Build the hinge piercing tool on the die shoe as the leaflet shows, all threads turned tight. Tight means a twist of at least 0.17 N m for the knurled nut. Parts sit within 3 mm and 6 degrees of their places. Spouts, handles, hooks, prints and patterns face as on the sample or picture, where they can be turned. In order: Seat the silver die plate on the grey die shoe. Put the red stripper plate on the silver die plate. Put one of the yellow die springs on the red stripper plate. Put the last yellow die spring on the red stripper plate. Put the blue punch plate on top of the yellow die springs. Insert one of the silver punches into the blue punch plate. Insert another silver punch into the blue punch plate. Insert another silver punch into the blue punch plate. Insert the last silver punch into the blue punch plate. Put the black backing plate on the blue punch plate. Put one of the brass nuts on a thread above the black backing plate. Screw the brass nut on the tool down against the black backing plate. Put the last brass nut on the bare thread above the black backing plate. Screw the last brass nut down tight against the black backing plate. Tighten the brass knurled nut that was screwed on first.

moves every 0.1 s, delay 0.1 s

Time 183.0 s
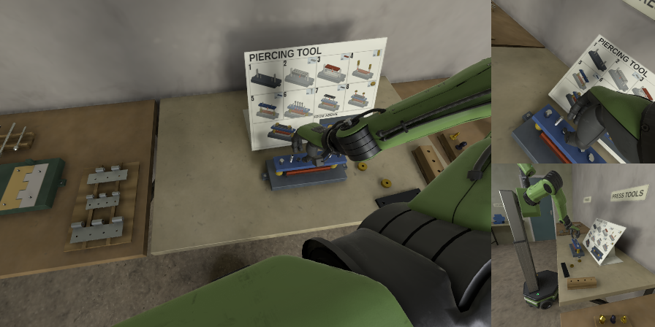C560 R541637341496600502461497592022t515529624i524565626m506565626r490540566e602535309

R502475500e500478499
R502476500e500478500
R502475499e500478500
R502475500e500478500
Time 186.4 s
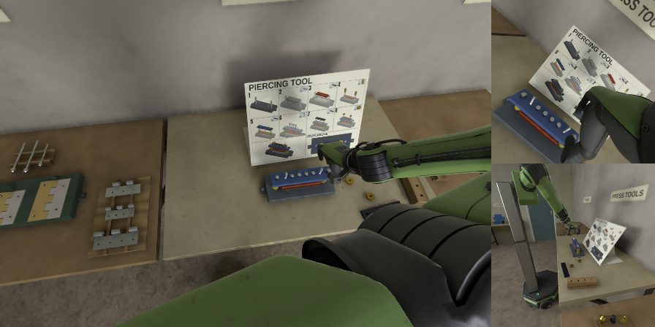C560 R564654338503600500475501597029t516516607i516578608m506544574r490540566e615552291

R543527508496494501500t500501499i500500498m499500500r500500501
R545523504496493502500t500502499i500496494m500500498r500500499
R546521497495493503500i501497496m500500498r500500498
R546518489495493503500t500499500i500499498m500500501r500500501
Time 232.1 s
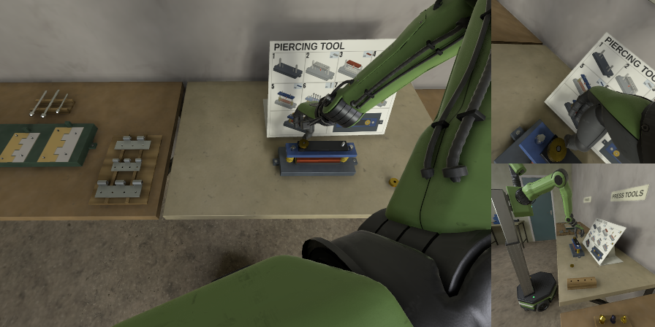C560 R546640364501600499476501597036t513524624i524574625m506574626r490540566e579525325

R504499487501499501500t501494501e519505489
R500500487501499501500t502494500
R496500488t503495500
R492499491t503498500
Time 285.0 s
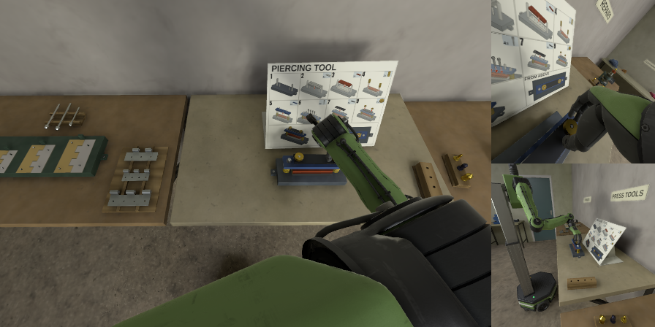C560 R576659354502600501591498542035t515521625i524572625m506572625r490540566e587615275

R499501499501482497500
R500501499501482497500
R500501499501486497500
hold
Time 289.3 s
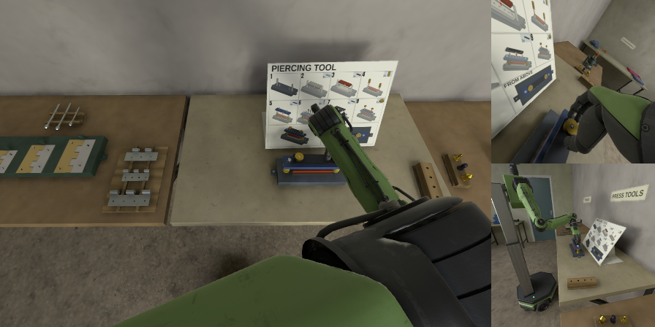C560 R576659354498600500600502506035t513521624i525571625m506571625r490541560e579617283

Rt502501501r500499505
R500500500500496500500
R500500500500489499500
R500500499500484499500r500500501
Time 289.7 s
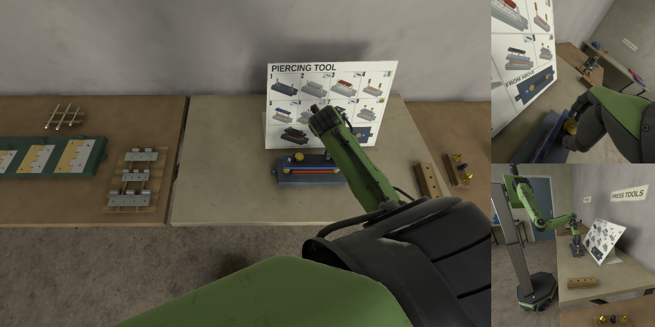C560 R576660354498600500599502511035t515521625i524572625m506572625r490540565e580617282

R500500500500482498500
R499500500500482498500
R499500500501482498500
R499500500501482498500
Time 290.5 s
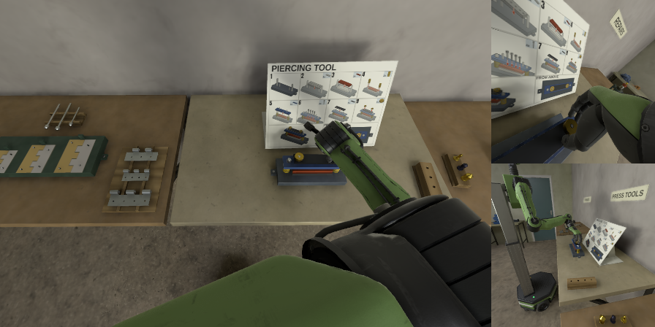C560 R576659354504600501583496555034t516522625i524572625m506572625r490540566e589614274

R501501499500500500500
Rt498499500
hold
R501500500t499503501i500496501m500496501
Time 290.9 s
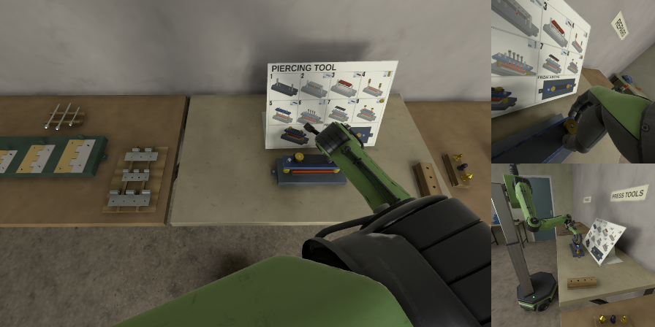C560 R576659354504600501583496556035t515522624i524572625m506572625r490540566e589614273

hold
Rt500504500i500495500m500496500
Rt500505500i500493500m500494500
Rt500505500i500493500
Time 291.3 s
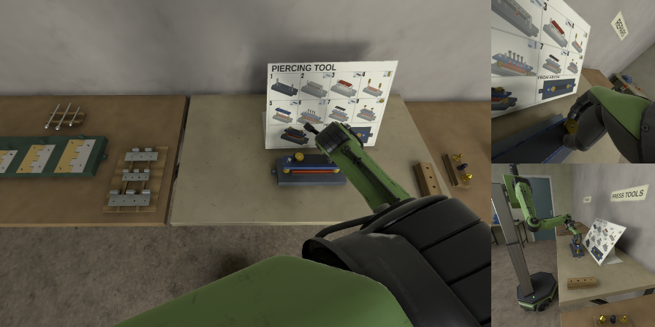C560 R576659354504600501583496556028t515524624i524567626m506567625r490540566e589614273

Rt500505500i500499500m501500500
Rt500506500
Rt500506500m500501499
Rt501502499i499497499m500498499
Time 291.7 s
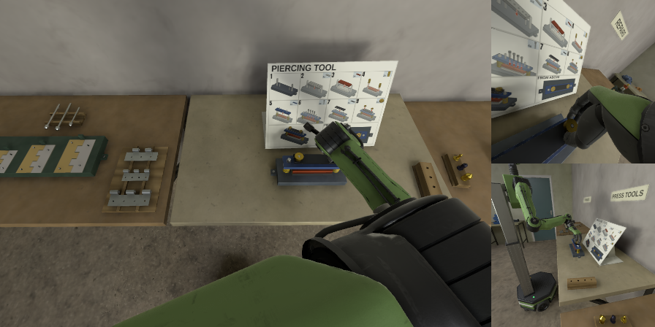C559 R576659354504600501583496556023t514528625i524566626m507567626r490540566e589614273

Rt502513496i499490497m499491497r500500499
Rt503525490i498483495m499485494r500500497
Rt504534485i497481493m499482492
R501500500500504501500m500484493r500500497
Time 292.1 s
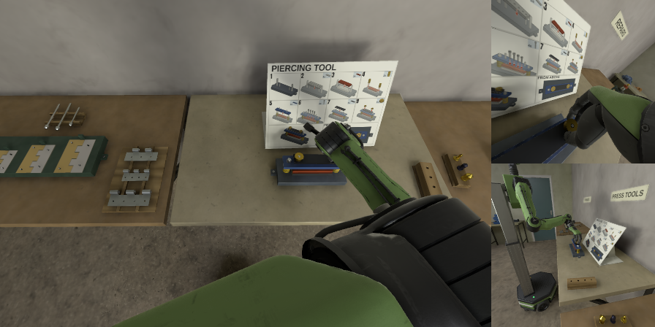C560 R576659354504600501583496556019t515529624i524563625m506564625r490540564e589614273

R502500500500511502500t504533486r500500497
R502500500500516502500
R502500500499518503500r500500497
R501500500499518502500
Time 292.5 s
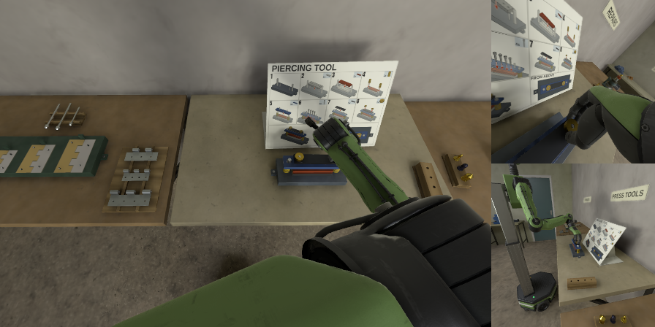C560 R576659354502600501591498542018t512530624i524562625m507564625r490540561e587615275

R501500499499518502500t509534485i497484494r500501497
R502500498500519502500
R502500498500519501500
R501500498500515501500t513534486m498483493r500501498
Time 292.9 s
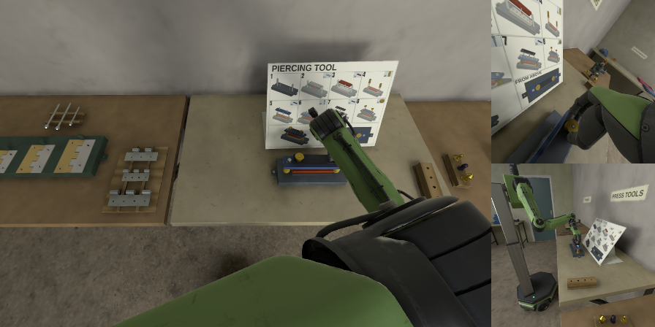C560 R576659354498600500599501514017t508530623i525561625m507564625r490541557e581617281

hold
Rt515534485m499484493r499501499
hold
hold
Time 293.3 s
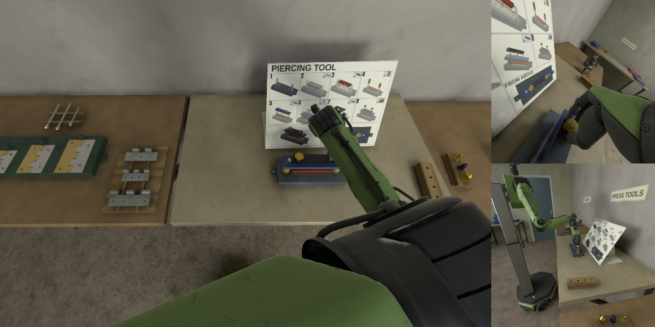C560 R576660354498600501600502507017t510530624i525561625m506562624r490542556e579617283

Rt508518494i498492497m499493497
Rt499500500i500499500m499500500r501500500
Rt499498500i500501500m499501500
Rt500498500i500503500m500503500
Rt501497500i500504500m500504500
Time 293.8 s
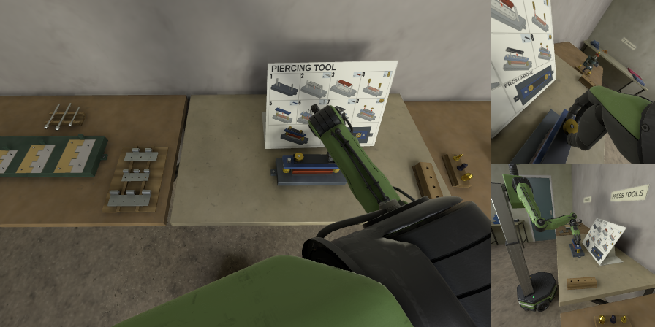C560 R576660354498600500600502507022t508527624i525563625m506564625r490543556e579617283

Rt503493500i500508500m500508500r500499502
Rt504491500i499509500m500508500r500499505
Rt504494500r500497506
Rt503498500i499504500r500498506
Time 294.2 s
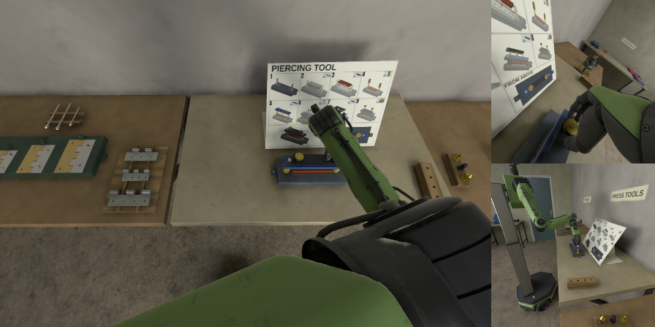C560 R576660354498600500600502507037t512519624i525572625m506572625r490541559e579617283

Rm500502500r500499505
Rt501501500
hold
Rr500500501
Rm501500501
hold
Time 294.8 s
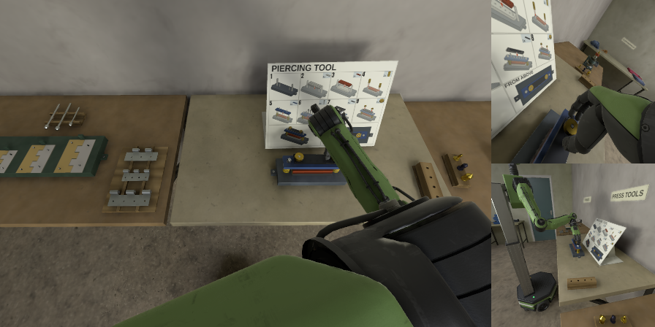C560 R576660354498600500600502507040t514519624i524574625m506574625r490540566e579617283

R500500500500496500500t501500500
R500500499500489499500
R500500499500484499500
R500500499500482498500
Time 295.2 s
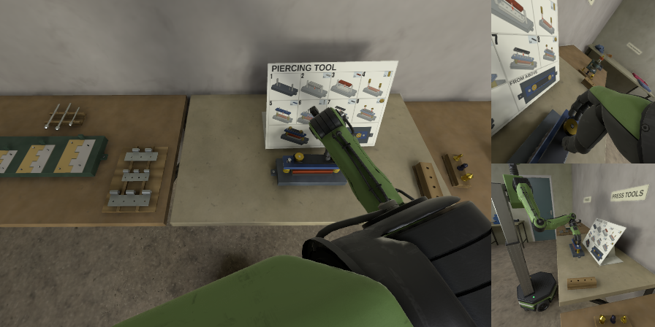C560 R577660353499600500599501517040t515519624i524574625m507574626r490540566e581617281

R499500500500482498500
R499500500500482498500
R499500500501482497500
R499500499501483497500
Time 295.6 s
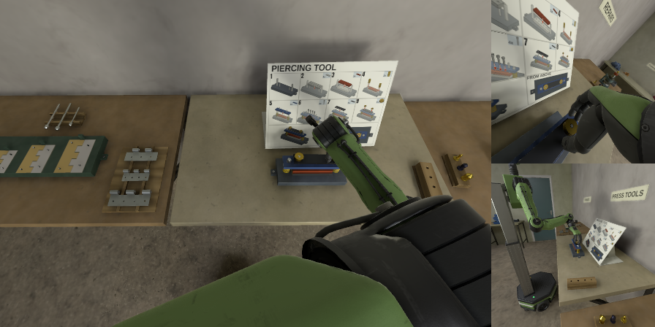C560 R576660354502600500590498543040t515519624i524574625m507574626r490540566e585615276

R500500499501483497500t499500501
R500500499501482497500
R500501499500486497500
R500502499500493499500
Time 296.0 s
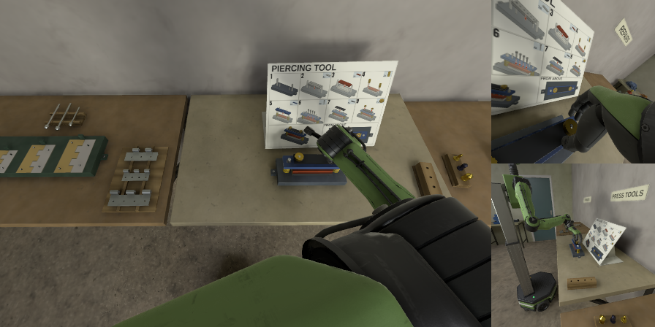C560 R576659354506600503576493564039t516520625i524574625m507574626r490540566e591612272

R501502500t498498500
hold
Rt499497500
Rt500504500i499496500m500494500
hold
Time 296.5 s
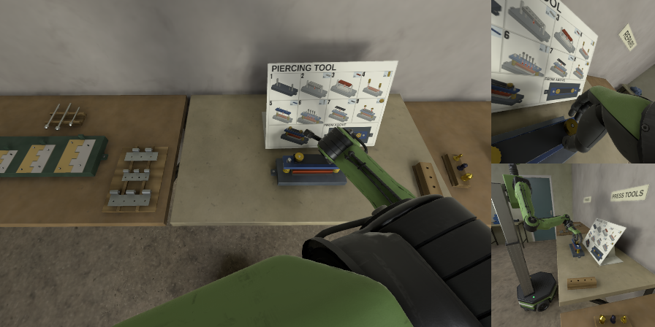C559 R576659354506600503574493567037t515521624i524573625m507573626r490540566e592612271

Ri500496500m500494500
Rt500505500i500496500m500494500
Rt500505500i500496501m500494500
Ri500496500m500499499
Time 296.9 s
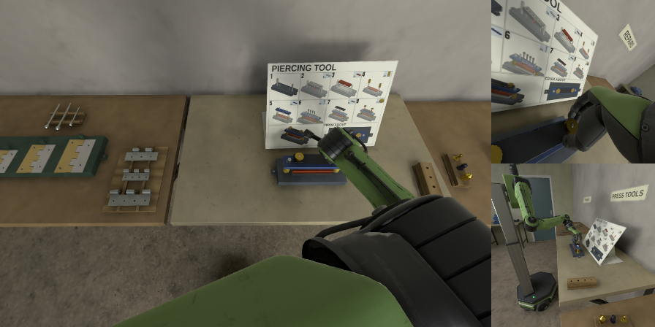C559 R576659354506600503574493567030t515523625i524568625m507568626r490540566e592612271

Rt500506500i500495500
Rt500506500i500494500
Rt500506500i500499500
Rt500506499
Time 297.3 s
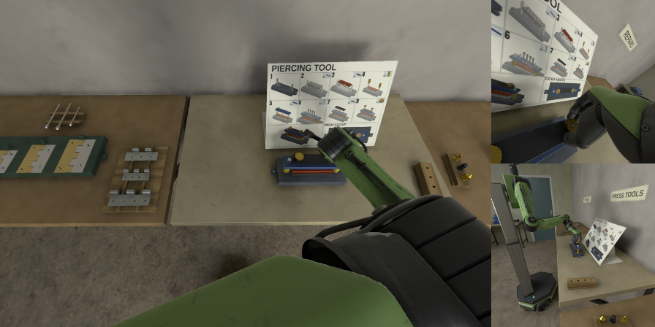C559 R576659354506600503574493567024t514527625i524565626m507568625r490540566e592612271

Rt501507499
Rt501508498i499494499m499497499
Rt503523492i498486496m499489496r500501498
Rt505536483i497479492m499482492r500500497
R503501500499505500500t505540480i497477491m499481492
R503501499499512502500r500500497
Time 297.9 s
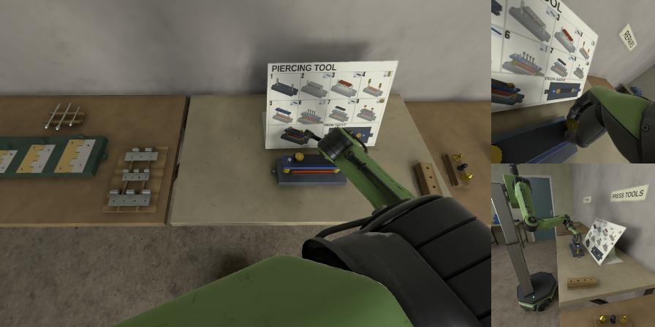C560 R576659354506600503574493567018t515531624i524563625m506566625r490540564e592612271

R503501499499517503500r500500497
R503500499499519503500i494481492r500500497
R503501499499519503500t507539480m499481491r500500497
R503501498499519503500
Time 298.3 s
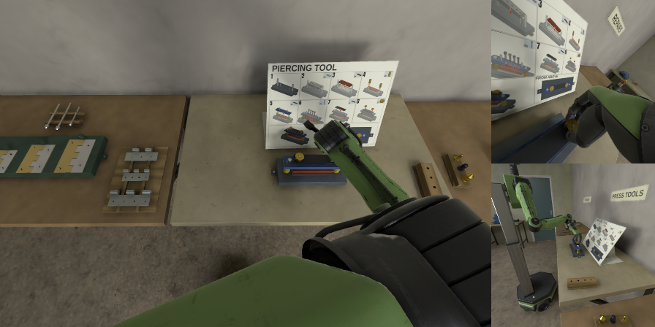C560 R576659354502600501589498546017t510532624i525561625m506567625r490540560e587615275

R504501497499520502500t511540480r500501497
R504501496499520502500
R503500497499520502500
R503500496499520501500t515539480m500481492r499501499
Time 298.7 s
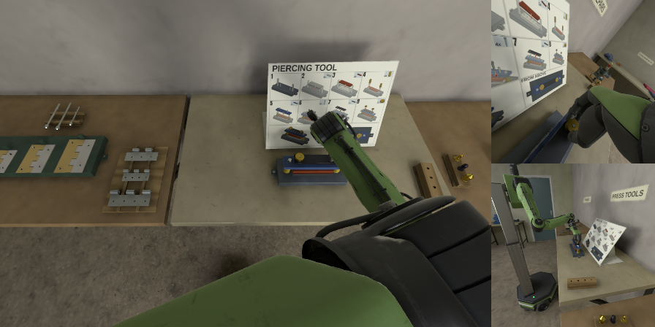C560 R576659354499600501597501524016t508532624i525560625m505566624r490541557e583616278

R503500496499516501500
R502500496499509500500t517539480r500502499
R502500496
Rt518540479i495482493
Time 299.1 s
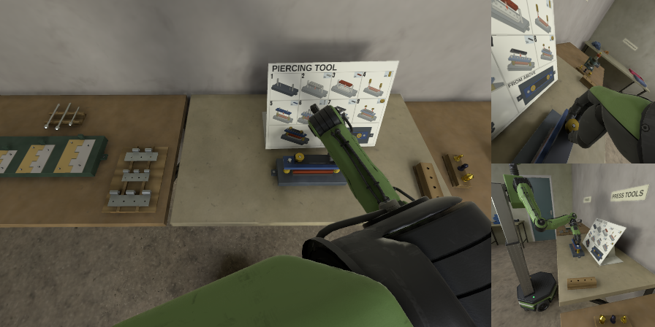C560 R576659354498600501600502508015t507532624i525560624m505566624r490543556e580617282

hold
Rt510522493i497491497m500490497
Rt499500500i500500499m500499500
Rt499499500i500501500m500501500
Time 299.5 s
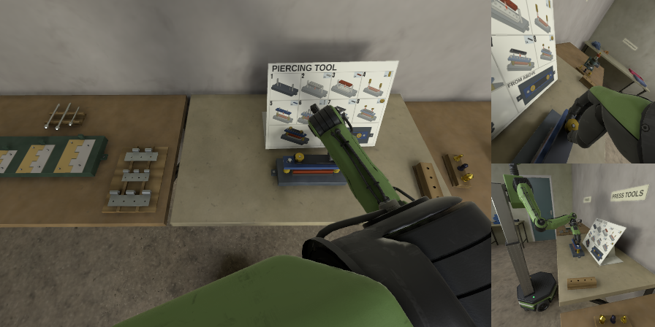C560 R576659354498600501600502508017t508531624i526561625m505566625r490543556e580617282

Rt499498500i500502500m500503500
Rt500498499i500503500m500505500
Rt502492499i500507499m500509500r500499503
Rt505489500i500512500m500509501r500499505
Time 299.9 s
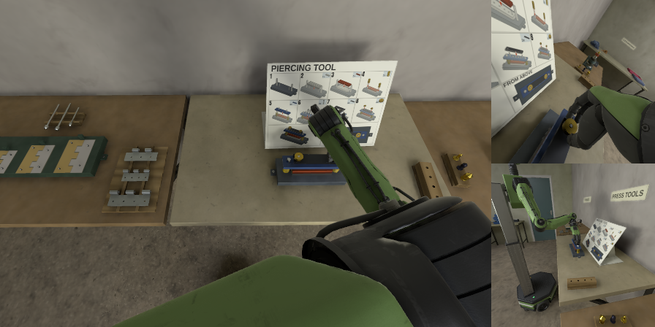C560 R576659353498600500600502507025t508527624i526564625m505569625r490543556e579617283

Rt506492500i498509500m501505500r500499505
Rt505497501i498504501m501500501r500499505
Rt503501500r500499505
Rm500498500r500499504
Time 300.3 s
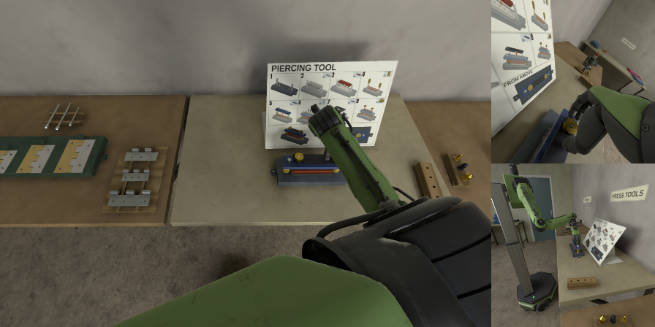C560 R576659353498600500600502507041t514518624i524574625m506575626r490541563e579617283

Ri499500500r500499503
hold
hold
R500494500500498499500
R499488500501494499500
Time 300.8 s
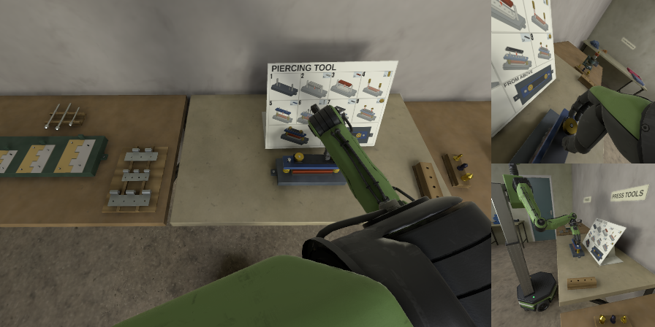C560 R576659353498600500600502507039t515519624i523574625m506574625r490540566e580617283

R499483500501491498500
R498481499501488497500
R496482499502485497500
R493485499503482498500
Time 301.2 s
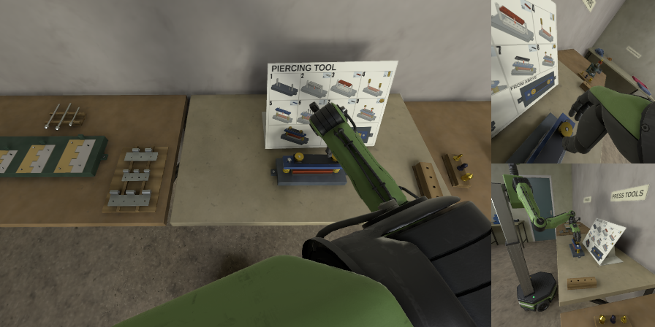C560 R576652353502600502598498522039t515519624i523574625m506574625r490540566e584615280

R491489499504482498500
R490492499505482499500
R490495499506482499500
R491496498506482499500
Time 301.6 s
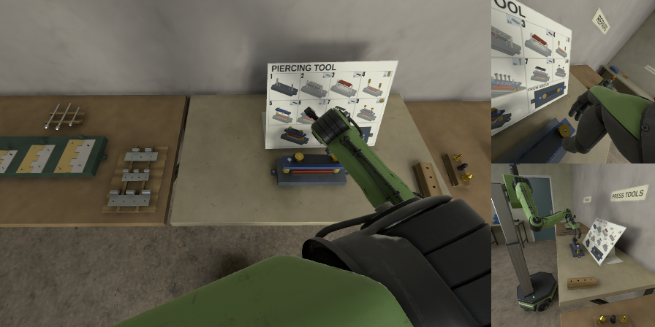C560 R573648353503600507590494543039t515519624i523574625m506574625r490540566e589613276

R492496497505483499500
R492496497505482499500
R492497497505482499500
R493497496505482499500
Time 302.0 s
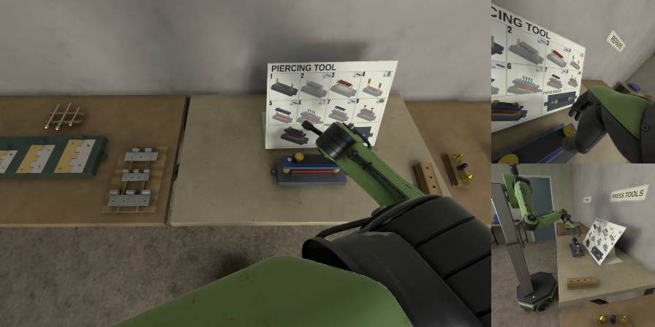C560 R569646353502599516575488565039t515519624i523574625m506574625r490540566e596608270

R494496496505482498500
R494496496504482498500
R494496496503482498500
R493496497502482498500
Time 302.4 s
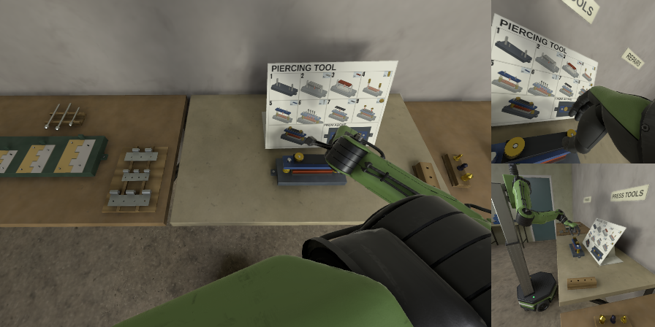C560 R567644351499597523555481581039t515519624i523574625m506574625r490540566e606597267

R492496497501481499500
R491496498500481499500
R490496499499482499500
R489495500498482499500
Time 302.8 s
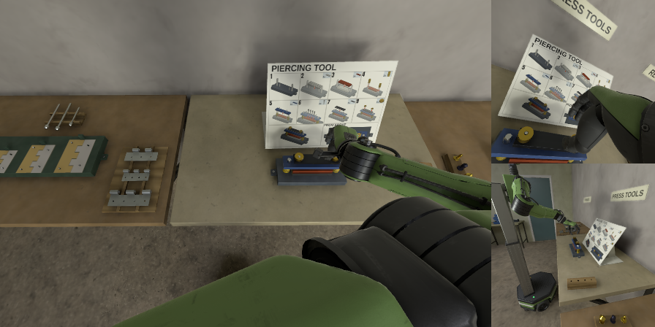C560 R563642350495597524530478593039t515519624i523574625m506574625r490540566e615581271

R489495501497482498500
R488495502496482498500
R486496504495482497500
R485496505493482497500
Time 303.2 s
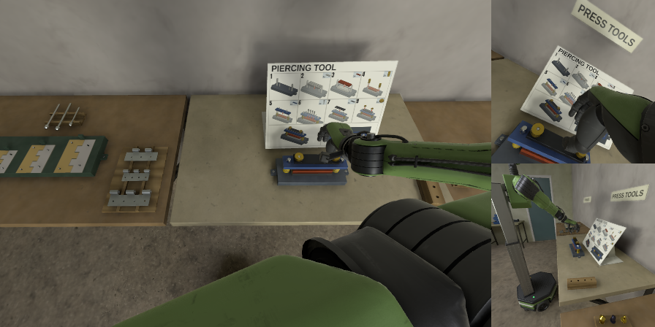C560 R558640350492598518501482598039t515519624i523574625m506574625r490540566e616555288

R482496506492484496500
R479497507491486494500
R479499507492489494500
R481501506494493495500
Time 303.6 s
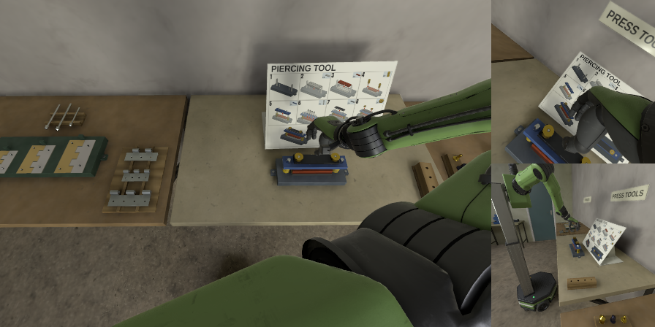C560 R552639352495600506480493598039t515519624i523574625m506574625r490540566e604538306

R487501504497496497500
R492500501499498498500
R497500500
hold
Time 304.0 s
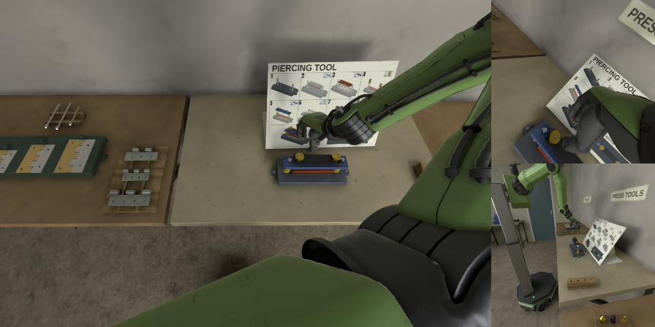C560 R546639353500600500473500596039t515519624i523574625m506574625r490540566e591529318

hold
hold
R500502500
R500508500e499508501
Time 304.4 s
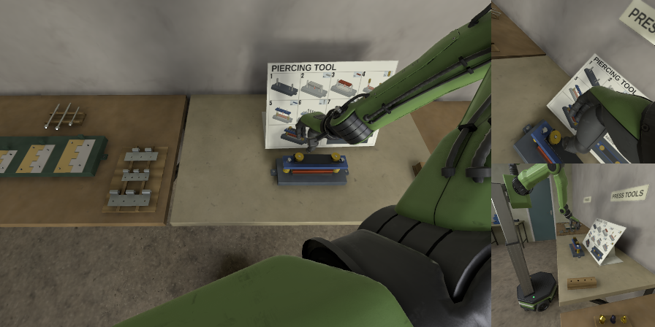C560 R546639353500600500473500596039t515519624i523574625m506574625r490540566e590529319

R500517500e498515502
R499524500e496521503
R499526500e496523503
R499523500e500523500
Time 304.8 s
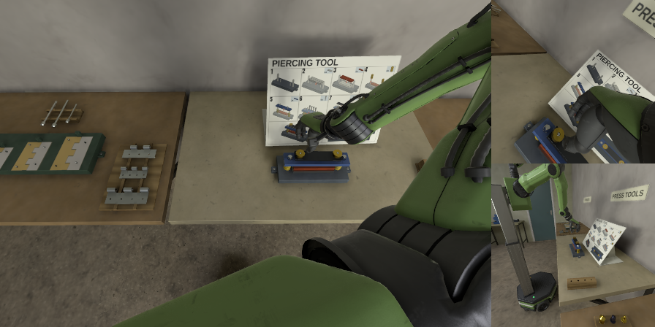C560 R546640353501600500473501596039t515519624i523574625m506574625r490540566e589530320

R500516500e502518498
R500507500e502508499
Re500501500
hold
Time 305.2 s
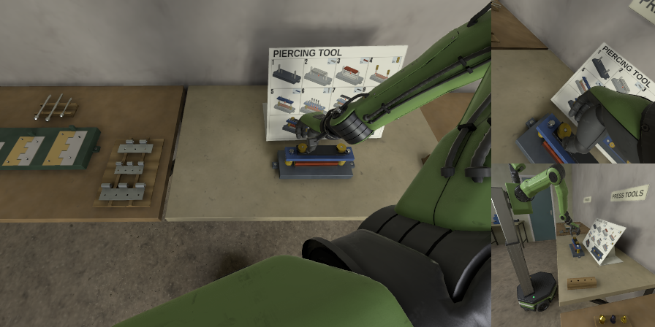C560 R546639354500600500473500596039t515519624i523574625m506574625r490540566e589528319

hold
hold
R500503500
R500509500e500508500
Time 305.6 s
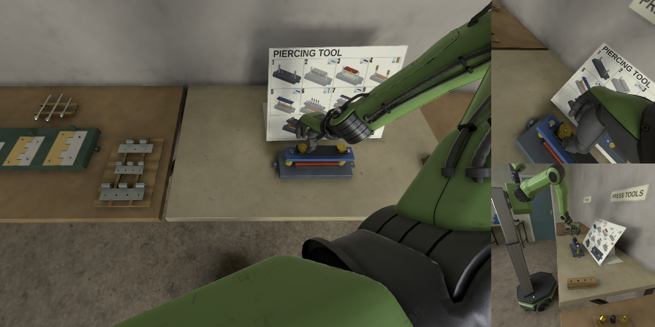C560 R546639354500600500473500596039t515519624i523574625m506574625r490540566e590528319

R500515500e499514501
R500517500e499516501
R500513500e499512500
hold
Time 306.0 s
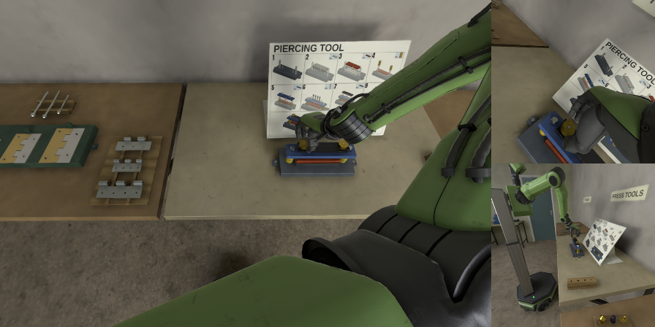C560 R546639354500600500473500596039t515519624i523574625m506574625r490540566e589529319

hold
hold
hold
hold
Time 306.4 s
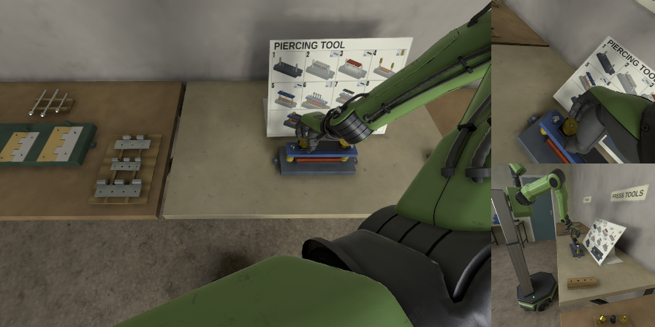C560 R546639354500600500473500596039t515519624i523574625m506574625r490540566e589528319

R499500500499493500500
R499500499498486499500
R499499500498482499500
R500499500498482500500
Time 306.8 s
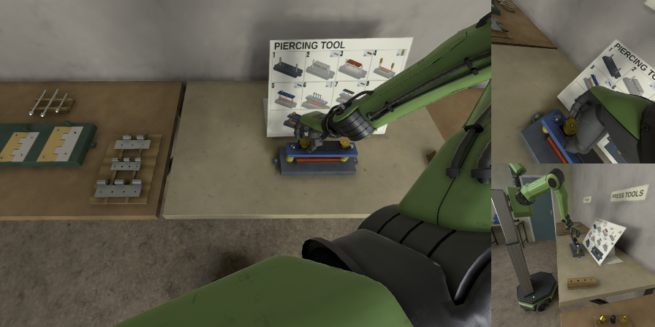C560 R546639353501600498460502592039t515519624i523574625m506574625r490540566e592529317

R500500500498482499500
R500500500499483499500
R499499501499483498500
R499500500499484498500
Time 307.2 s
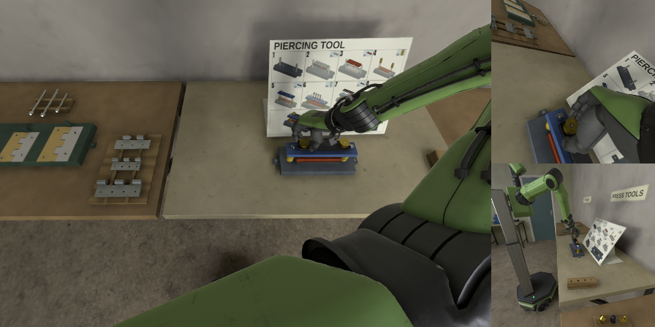C560 R546639353503600497438505578039t515519624i523574625m506574625r490540566e595530315

R499500500499489498500
R500500500
hold
hold
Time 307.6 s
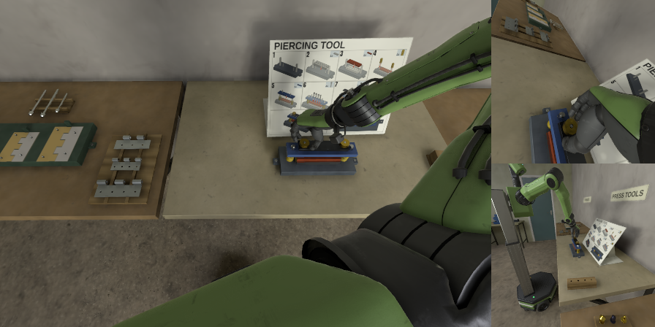C560 R546639354506600496429507570039t515519624i523574625m506574625r490540566e594529316

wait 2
Rt500504500i500495500m500495500
hold
Rt500504500i500495500m500495500
Rt500503500i500495500m500495500
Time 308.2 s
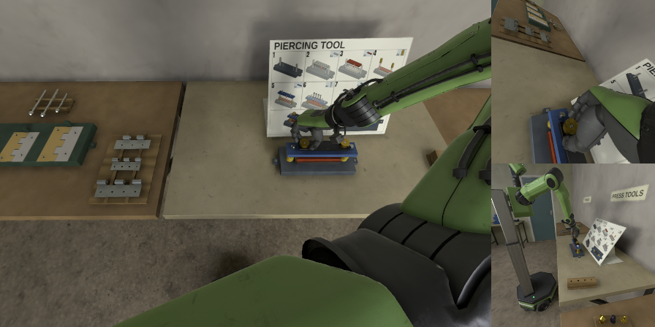C560 R546639354506600496429507570033t515522624i523571625m506570625r490540566e594529316

Rt500503500i500495500m500495500
Rt500503500i500495500m500495500
Rt500504500i500494500m500495500
Ri500499500m501500500
